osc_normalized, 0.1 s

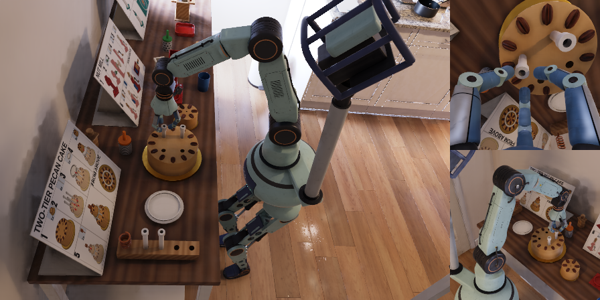R 399 -132 165, 0 -1 -100, -26 97 -1, 31, tips 0 -26 146, 20 11 146, -20 11 146. Base. Camera 545 846 1181, -26 -61 -75, -96 24 14

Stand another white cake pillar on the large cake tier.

[0.015, 0.116, 0.027, 0.000, 0.000, 0.000, 0.34, 0.000, 0.000, 0.000, 0.000, 0.000, 0.000, 0.000, 0.000, 0.000, 0.000, 0.000, 0.000]
